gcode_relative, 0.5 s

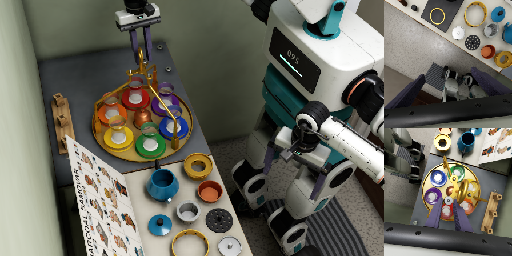R 430 -360 272, 2 23 -97, 99 -11 -1, 28. L 300 240 258, 0 0 -100, 43 -90 0, 128. Base. Camera 957 722 1352, -36 -53 -76, -86 51 5

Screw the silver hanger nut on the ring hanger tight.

T1 G91 G1 X-2.6 Y0.4 Z0.1 A-0.1 B-0.2 C-19.0 S0.0
